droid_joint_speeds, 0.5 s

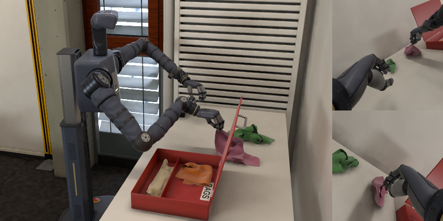R joints 44 24 -53 103 -8 -80 65, 647 -117 941, 47 -7 -88, 86 -18 48, 0, tips 13 47 121, 21 56 125, 4 54 124, -13 51 122, -28 52 110. L joints 105 68 -128 112 -3 0 106, 548 201 967, 25 -47 -85, -78 42 -46, 20, tips 15 -29 124, 21 -64 126, 4 -64 125, -12 -65 122, -28 -67 109. Torso joints 682. Base. Camera 482 -1882 1747, -5 92 -38, 100 6 0

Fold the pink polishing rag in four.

[0.00, 0.00, 0.00, 0.01, 0.00, -0.01, 0.00, 1.00, 0.000, 0.000, 0.000, 0.000, 0.000, 0.000, 0.000, 0.000, 0.000, 0.000, 0.000, 0.000, 0.000, 0.000, 0.000, 0.00, 0.00, 0.00, 0.00, 0.00, 0.00, 0.00, 0.79, 0.000, 0.000, 0.000, 0.000, 0.000, 0.000, 0.000, 0.000, 0.000, 0.000, 0.000, 0.000, 0.000, 0.000, 0.000, 0.000, 0.000, 0.000, 0.000]
